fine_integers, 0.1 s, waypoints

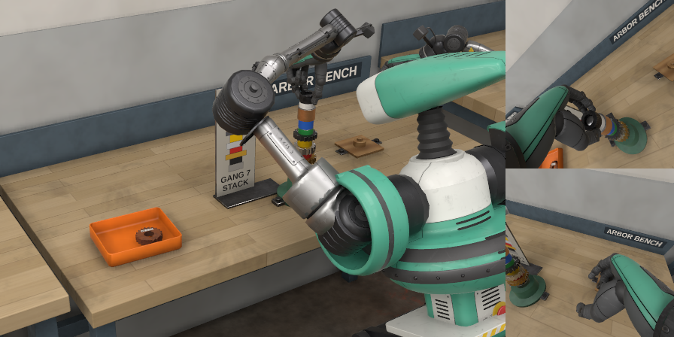R 539 -235 222, 0 49 -87, 100 1 0, 32, tips 15 14 124, 15 79 125, 7 43 74, -10 40 66, -22 39 60. L 549 -4 270, 0 1 -100, -100 -1 0, 31, tips 15 -24 124, 23 -69 125, 6 -70 125, -10 -40 58, -22 -41 53. Base. Camera -769 1017 957, 74 -49 -47, -54 -84 2
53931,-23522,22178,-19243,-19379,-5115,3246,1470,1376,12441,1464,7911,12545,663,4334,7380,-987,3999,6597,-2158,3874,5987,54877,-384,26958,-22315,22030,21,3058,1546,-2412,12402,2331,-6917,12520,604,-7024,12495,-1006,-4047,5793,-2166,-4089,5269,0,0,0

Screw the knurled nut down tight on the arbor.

53949,-23503,22251,-19317,-19326,-5160,3243,1478,1367,12441,1467,7926,12545,662,4403,7332,-995,4065,6576,-2093,3960,5893,54957,-380,26952,-15853,27056,1,1653,1644,-4415,11823,2198,-5851,12252,596,-6061,12203,-956,-4139,5712,-2137,-4148,5162,-21,-45,-3
